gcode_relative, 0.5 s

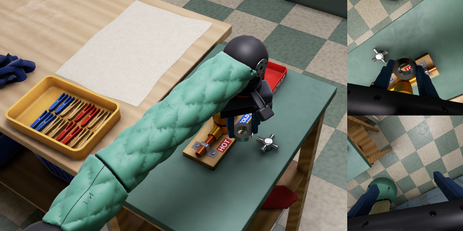R 674 -586 295, 0 0 -100, 0 -100 0, 110. L 634 -7 121, -1 0 -100, 46 89 0, 43. Base. Camera 125 490 943, 58 -36 -73, -60 -80 -8

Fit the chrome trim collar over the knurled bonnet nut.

T1 G91 G1 X0.4 Y-0.2 Z-0.3
T2 G91 G1 X88.1 Y-28.6 Z29.6 A0.1 B0.1 C0.0 S33.7
